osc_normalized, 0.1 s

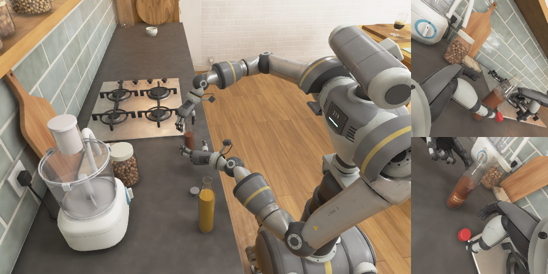R 549 -395 70, 0 0 -100, 80 60 0, 62, tips 12 2 104, 20 76 105, 5 77 105, -9 34 55, -18 33 51. L 537 -230 97, 18 -97 -15, -98 -18 0, 77, tips 13 6 104, 20 -84 105, 5 -84 105, -8 -34 56, -18 -33 50. Camera 605 566 772, -11 -77 -62, -99 14 1

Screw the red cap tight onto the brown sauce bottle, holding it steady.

[0.004, 0.000, -0.012, 0.000, 0.000, 0.000, -0.49, -0.001, 0.017, 0.002, 0.000, -0.010, 0.003, 0.000, -0.010, 0.000, 0.000, 0.000, 0.000, 0.000, 0.000, 0.000, 0.004, -0.011, -0.004, 0.000, 0.000, 0.000, -0.87, 0.000, -0.012, -0.002, 0.001, 0.011, 0.000, 0.000, 0.012, 0.000, 0.000, 0.000, 0.000, 0.000, 0.000, 0.000]
